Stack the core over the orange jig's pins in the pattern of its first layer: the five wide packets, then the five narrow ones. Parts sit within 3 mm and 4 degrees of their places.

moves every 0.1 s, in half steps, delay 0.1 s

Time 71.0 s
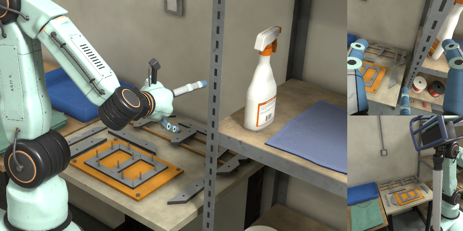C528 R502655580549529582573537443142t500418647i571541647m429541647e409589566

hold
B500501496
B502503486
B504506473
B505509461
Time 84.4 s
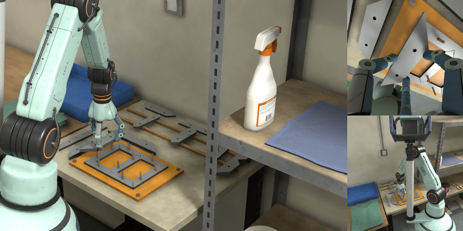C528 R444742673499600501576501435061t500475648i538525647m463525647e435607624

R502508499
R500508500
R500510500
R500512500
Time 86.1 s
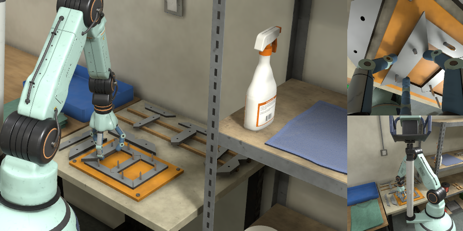C528 R444751673499600500575501434062t500473648i538524647m463524647e437613630

R496498501t500483498i499490499m500490499
Rt500495500i498490499m500490499
Rt500501502
Rt500505501i497491498
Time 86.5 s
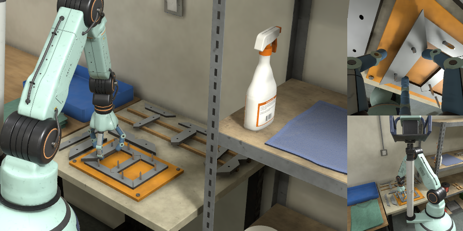C528 R445751673499600500575501434074t500452646i538521647m463521647e437613630

hold
hold
R500498500
R505494496
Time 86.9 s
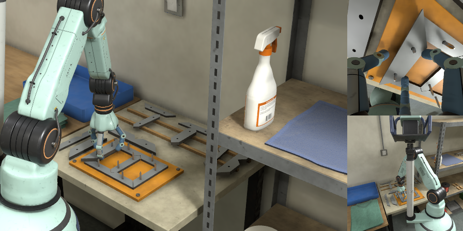C528 R445751673499600500575501434070t500457647i538521646m463521647e437613630

R503482497
R498470501i500505501m501505500
R487460511i502511502m501512500
R472460524t500502500i502508501m501508500
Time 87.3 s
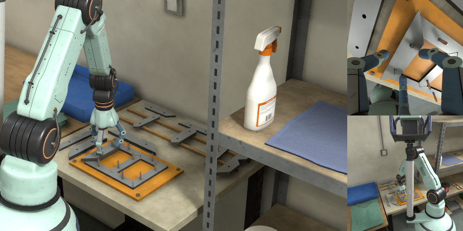C528 R444745673499600501575501434069t500457647i537521647m463522646e436609626

R448480547i501501500m499501500
R428506562501500502500t500502500m499497500
R431522559t500502500i500498500
R448526545
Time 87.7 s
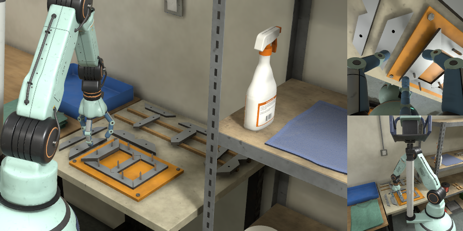C528 R433743683499600501575501434070t500459647i538523647m462523646e431610629

R469520527503500501500
R484510514
R494504506
hold
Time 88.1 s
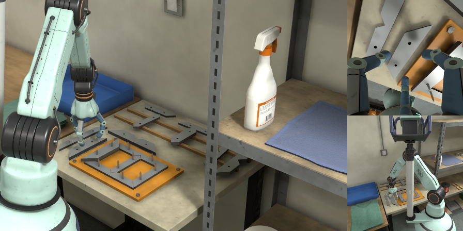C528 R426747689499600501575502434069t500460647i538522647m462522646e427615636

hold
hold
R501510497
R501520496
R499526496
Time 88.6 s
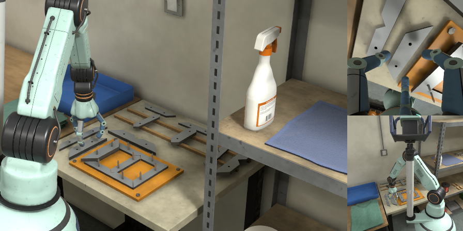C528 R427748689498600502575502434069t500460647i538522647m462522646e427615636

R499528496
R499524498
R499520498
R500514500
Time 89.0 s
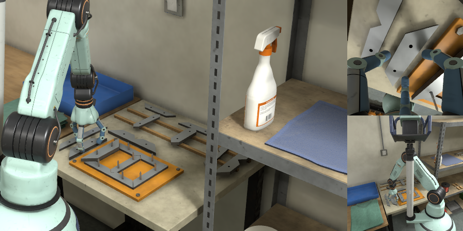C528 R426754688498600502575502434069t500460647i538522647m462522646e428618639

R502508499
hold
R500502500
hold
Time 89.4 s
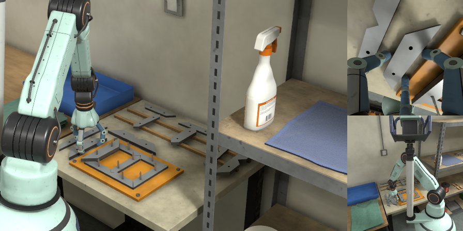C528 R426756688498600502575502434069t500460647i538522647m462522646e428620640

hold
Rt500510500
Rt500519500
hold
Rt500520497
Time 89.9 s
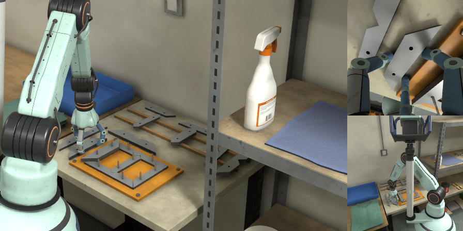C528 R426756688498600502575502434064t500468648i538522647m462522646e428620640

Rt500523495i499497500m500498501
Rt500525492i499494499m501495500
Rt500528488i498491499m501491500
Rt500529484i498486498m502487499
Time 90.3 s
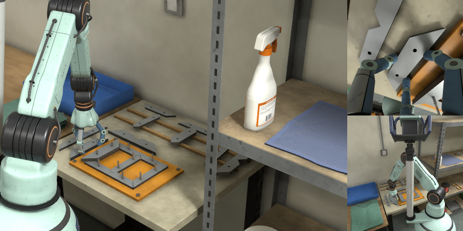C528 R426756689498600502575503434061t500476649i538526647m462526647e428620640

Rt500528484i498482497m502483498
Rt500527485i497479497m502480498
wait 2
R501498497
R501496497
R501492497
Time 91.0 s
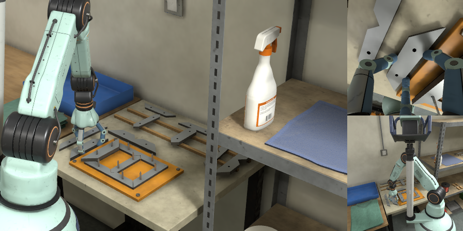C528 R426756688498600501575502434061t500474648i538524646m462524647e428620640

R502484499
R502474499
R502466499
R508460493
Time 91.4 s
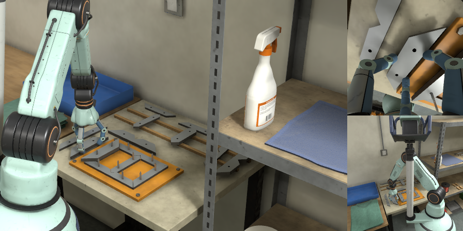C528 R426753688498600502575502434061t500475648i538524646m462524647e428618639

R518454483
R535456471
R551462457
R567468443
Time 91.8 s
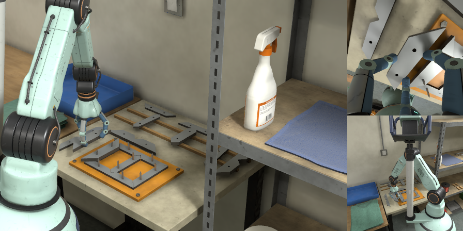C528 R431744684498600502575502434061t500475648i538524646m462524647e429611631

R579470433
R582482430
R581494432
R581498432
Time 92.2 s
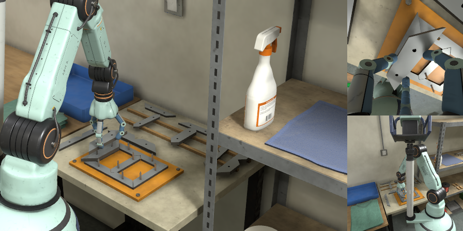C528 R447739670498600502575503434061t500475648i538524646m462524647e436605620

R582498432
R582498430
R581500432
R573500441
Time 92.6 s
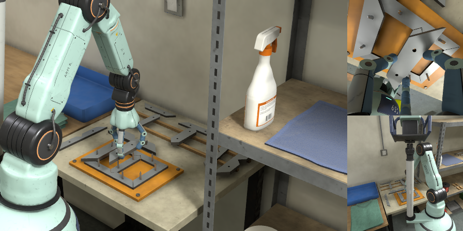C528 R465739655498600502575503434061t500475648i538524646m462524647e444603612

R562504447
R546504461
R533502472
R520500483
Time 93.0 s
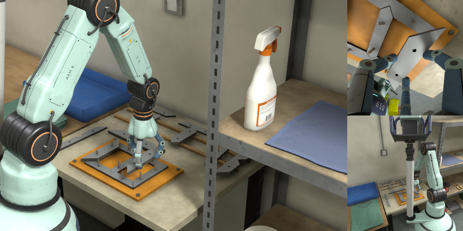C528 R479740643498600502575503434061t500475648i538524646m462524647e450604607

R512500492
hold
R500496500
hold
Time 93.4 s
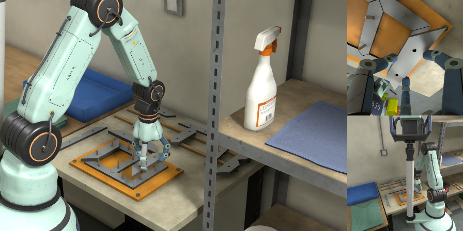C528 R482741641498600502575502434061t500475648i538524646m462524647e451604606

hold
R502502499498500501500
R504506501
R504508501
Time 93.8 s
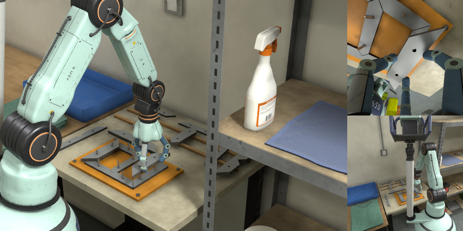C528 R482742641498600501575502434061t500475648i538524646m462524647e452605607

R502510499
R499510498
R500510500
R500512500
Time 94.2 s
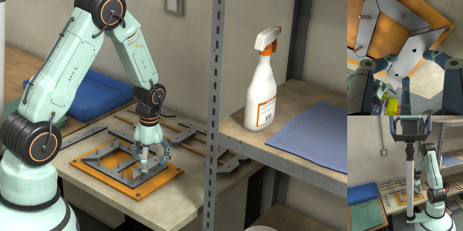C528 R482744640498600501575502434061t500475648i538524646m462524647e453606608

R500514500
R499516498
R500516500
R500514500
